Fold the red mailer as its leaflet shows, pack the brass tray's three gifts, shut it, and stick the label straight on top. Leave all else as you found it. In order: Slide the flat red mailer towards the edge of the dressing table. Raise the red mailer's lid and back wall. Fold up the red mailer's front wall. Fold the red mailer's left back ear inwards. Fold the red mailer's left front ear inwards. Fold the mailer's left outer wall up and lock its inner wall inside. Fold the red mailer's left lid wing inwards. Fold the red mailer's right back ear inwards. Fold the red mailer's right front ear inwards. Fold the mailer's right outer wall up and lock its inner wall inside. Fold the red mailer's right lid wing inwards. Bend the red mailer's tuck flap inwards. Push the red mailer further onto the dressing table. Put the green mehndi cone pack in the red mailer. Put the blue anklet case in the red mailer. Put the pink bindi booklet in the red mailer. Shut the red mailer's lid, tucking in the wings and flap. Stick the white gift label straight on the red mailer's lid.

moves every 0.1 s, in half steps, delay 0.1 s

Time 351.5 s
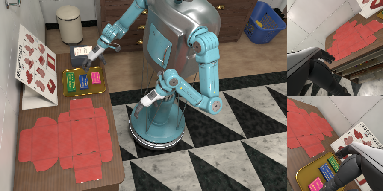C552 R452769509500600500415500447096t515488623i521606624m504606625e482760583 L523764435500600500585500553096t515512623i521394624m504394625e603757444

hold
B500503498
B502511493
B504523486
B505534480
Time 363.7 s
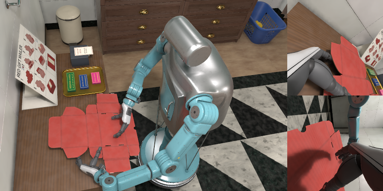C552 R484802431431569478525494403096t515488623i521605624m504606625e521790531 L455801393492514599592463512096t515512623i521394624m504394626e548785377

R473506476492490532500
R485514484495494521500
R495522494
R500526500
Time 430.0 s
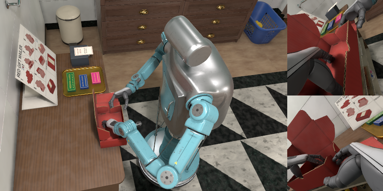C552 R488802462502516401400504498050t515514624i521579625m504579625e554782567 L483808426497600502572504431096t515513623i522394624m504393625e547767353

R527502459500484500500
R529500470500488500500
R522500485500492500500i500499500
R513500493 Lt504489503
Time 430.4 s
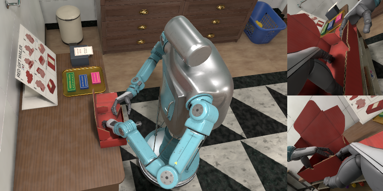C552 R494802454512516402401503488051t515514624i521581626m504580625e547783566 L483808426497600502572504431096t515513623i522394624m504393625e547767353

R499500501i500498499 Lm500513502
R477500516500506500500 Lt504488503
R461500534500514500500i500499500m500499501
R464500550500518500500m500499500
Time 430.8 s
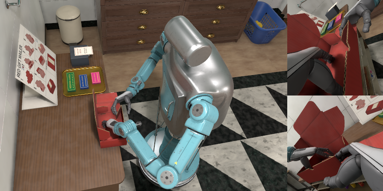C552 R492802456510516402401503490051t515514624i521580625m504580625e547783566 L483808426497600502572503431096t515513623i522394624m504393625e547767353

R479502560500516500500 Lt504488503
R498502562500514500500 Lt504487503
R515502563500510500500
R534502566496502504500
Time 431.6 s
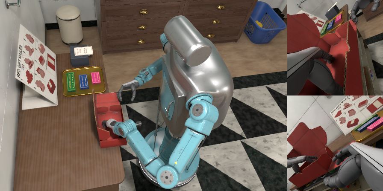C552 R500804481492512401400500508050t515514624i521579626m504579625e580777566 L483808426497600502572503431096t516511623i522394624m504394625e547767353

R521528494497538500500 Lt503491502
R510530485496536501500 Lt503492502m501512502
R508526482496532501500e550496380 Lt503492501m501511502
R503514489497520500500e527494429 Lt503493501
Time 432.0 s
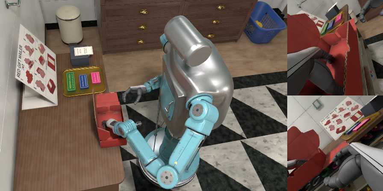C552 R504809480466510406406499534050t515514624i521579626m504579625e602776540 L483808426497600502572503431096t516512623i522394624m504395625e547767353

R500504494e507498478 Lt503494501
R499502499 Lt502495501
Lt502497500m501510502
hold
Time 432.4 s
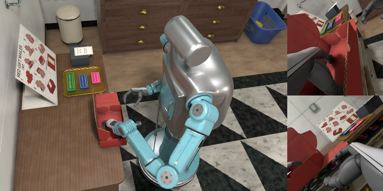C552 R504810479461509408408500539050t515514624i521579626m504579625e605775531 L483808426497600502572503431096t516511623i522394624m504395625e547767353

hold
Lt503497501
Lt502496501m500509502
Lt502495501
Lm500508502
Lt502495501
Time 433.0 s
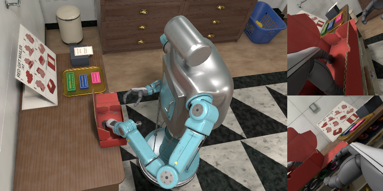C552 R504810479461509408408500539050t515514624i521579626m504579625e605775531 L483808426497600502572503431096t516511622i522394624m504395626e547767353

Lm501508501
Lm501507501
hold
Lt501495501
hold
hold
Lm501507502
Lm501506502
hold
hold
hold
Lm500506502
hold
Lm500505502
hold
hold
Lt501496501
hold
Lm501504501
hold
hold
hold
Lm501503501
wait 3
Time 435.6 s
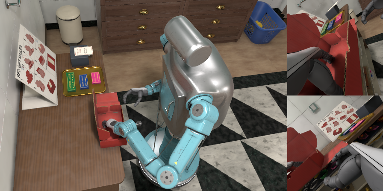C552 R504810479461509408408500539050t515514624i521579626m504579625e605775531 L483808426497600501573503431096t515511622i522394624m504394625e547767353

hold
hold
hold
Lm500503501
hold
Lm500502501
hold
hold
Lt501496501
Lm501502502
hold
hold
hold
Lm501501501
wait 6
Lm500501500
hold
hold
hold
Lm501500501
hold
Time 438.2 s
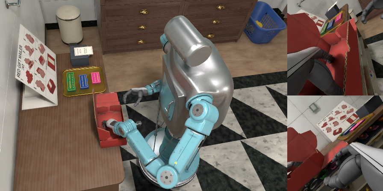C552 R504810479461509408408500539050t515514624i521579626m504579625e605775531 L483808426498600501573503431096t515510622i522394624m504394625e546767353

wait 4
Lm501500502
hold
R497504500t500501500i500499500m500499500
R493518495500502500500t500504500i500497500e492510494
R488534490t500501500i500499500e483518488 Lm500500501
R475528488500502500500e476524489
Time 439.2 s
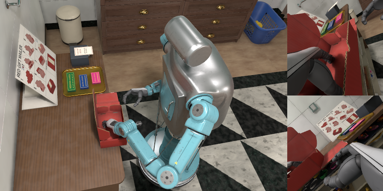C552 R503812479460509409408500540048t515516624i521578626m504578625e605776531 L483808426497600502573503431096t515510622i522394624m504394626e547767353

R461512487e472526496
R455502487e468526497
R455498487e469522499 Lm501500500
R471484489e481512506
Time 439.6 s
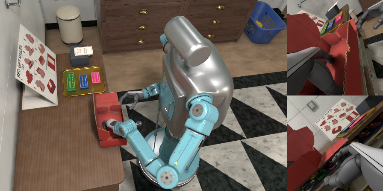C552 R496815476460509409409500540047t515516624i521578626m504578625e598782529 L483808426497600502573503431096t515510622i522394624m504394626e547767353

R488468492501498501500e497500517
R497458494505492509500e496498531 L504522499
R497458494509486516500e486502541
R495464491513480523500i501500500e474508543 Lm500500501
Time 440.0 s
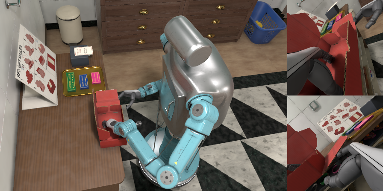C552 R493810474462509408408497538047t515516624i520578625m504578625e596783533 L483808426498600501573503431096t515510622i522394624m504394625e546767353

R492470488515478527500e466512540
R494476481515478527500
R494476476515478527500
R491478487513478526500i501500500
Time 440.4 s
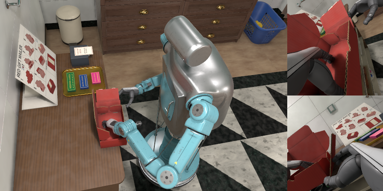C552 R492803472474513404405477523047t515516624i521577625m504578625e589785541 L483808426498600501573503431096t515510622i522394624m504394625e546767353

R487484504515478525500
R485488514515478525500
R487488515515478525500i501501500
R487486515515478525500
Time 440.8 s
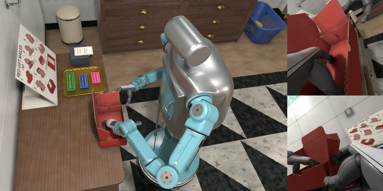C552 R491799471486520403410457504047t515516624i521577625m504578625e580787549 L483808426498600501573503431096t515510622i522394624m504394625e547767353

R485486514515478525500 Lm501499501
R485486511515478525500e446494539
R486486508515478525500e445492538
R486484502515478525500i500501500
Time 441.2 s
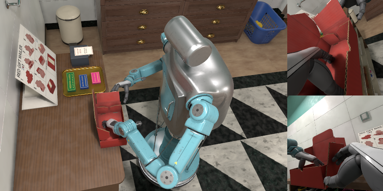C552 R489797474498529404420442484047t515516624i522578625m504578625e569786558 L483808426498600501573503431096t515510623i522394624m504394625e547767353

R486484497515478525500
R486484494515478525500
R486484494515478525500
R488484492515478525500i500501500 Lm500499501
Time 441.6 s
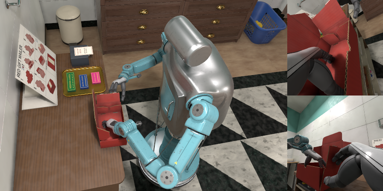C552 R487794474507540408436431465047t515516624i522577625m504578625e557785563 L483808426497600501573503431096t515510623i522394624m504394625e547767353

R486484491515480525500
R485482492515480525500i499502500
R485484492515478525500
R485486490515478525500
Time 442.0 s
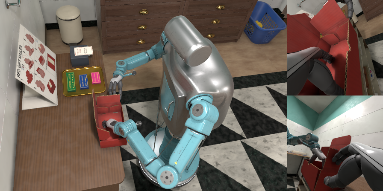C552 R484790473512551415457426449047t515516624i521577625m504578625e545783566 L483808426497600501573503431096t515510623i522394624m504394625e547767353

R484486485515478525500
R484488485515478525500
R484488485515478525500 Lt502497500
R484488485515478525500
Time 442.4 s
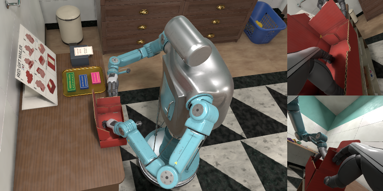C552 R481788471515563423481426436048t515516624i521578625m504578625e533780565 L483808426497600501573503431096t515510623i522394624m504394626e547767353

R482488484515480525500 Lm501499500
R484488482515480525500i501501501
R484488482513480523500 Lt502497501
R487496474509486516500
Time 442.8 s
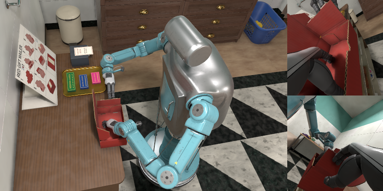C552 R478785468514573433505432427048t515516624i521578625m504578625e521777562 L483808426498600501573503431096t516510622i522394624m504393625e547767353

R490506463i500502500 Lm500500501
R494518459504500502500
R497524462510500502500
R498526469520500504500
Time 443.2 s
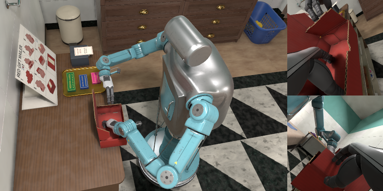C552 R477786461512577438515436424047t515516624i522577626m504578625e515777556 L483808426498600501573503431096t516510622i522394624m504394625e546767353

R499524476527502505500e470482495
R501520483531502507500i499501500
R500516489532500505500i499500500
R502512490535500506500i500499500
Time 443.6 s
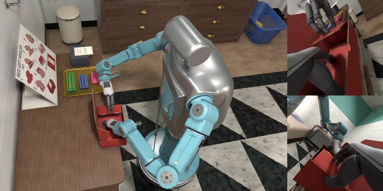C552 R477791457509587452517452414048t515516624i521579626m504578625e509775554 L483808426498600501572503431096t516510622i522394624m504393625e546767353

R502510490535500506500m500500501
R502510490535500506500
R500512492535500506500
R500516492535500506500
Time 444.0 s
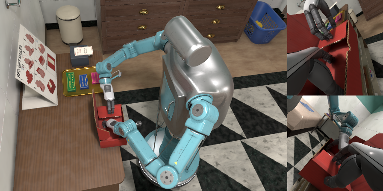C552 R477793456505597476518476405048t515515624i521578626m504577625e501770549 L483808426498600501572503431096t516510622i522394624m504393625e546767353

R500522492532500505500m500501500
R497532494524500505500
R497540497
R497530500503500500500t500501500 Lt503497501m500500501
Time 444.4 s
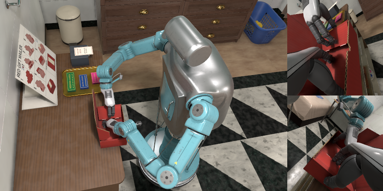C552 R477798455500600499519499402048t515515624i521578626m504578625e496767543 L483808426498600501572503431096t516510622i522394624m504393625e546767353

R499514501
hold
hold
Rt500501500i500499499
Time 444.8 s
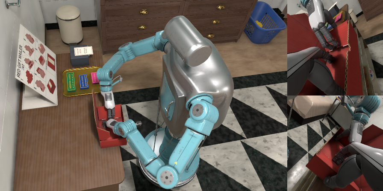C552 R477801455500600500519500402048t515515624i521578625m504579625e497768542 L483808426498600501572503431096t516510622i522394624m504394625e546767353

hold
Rm500499500
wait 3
Rt500502500
Ri500499501
Rm500498500
hold
hold
Rt500501500
hold
hold
Ri499500500
hold
hold
Lt503497500
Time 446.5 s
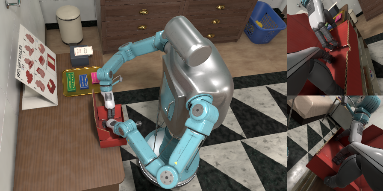C552 R477801455500600500519500402047t515516624i520578626m504578625e497768542 L483808426498600501572503431096t516510622i522394624m504393625e546767353

Ri500500499
Ri501500499
Lt503497501m500500502
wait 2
Ri500500501 Lm500499501
Lm500499500
hold
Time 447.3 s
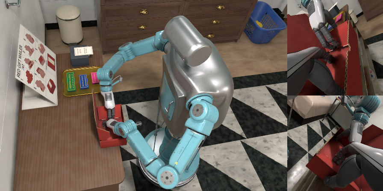C552 R477801455500600500519500402047t515516624i521578625m504578625e497768542 L483808426497600502572503431096t516510622i522394624m504394626e547767353

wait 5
Ri500500499
hold
hold
Lm500499500
hold
Ri500500501
Rm500498499
hold
Lm500500501
hold
hold
hold
Ri500500499
hold
Rm501499500
hold
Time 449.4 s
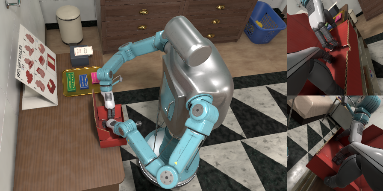C552 R477801455500600500519500402047t515516624i521578625m505578625e497768542 L483808426498600501572503431096t516510622i522394624m504393625e546767353

hold
Ri500500501
Rm500499501
hold
hold
Rm499499500
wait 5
Rm500500499
Rt501501499
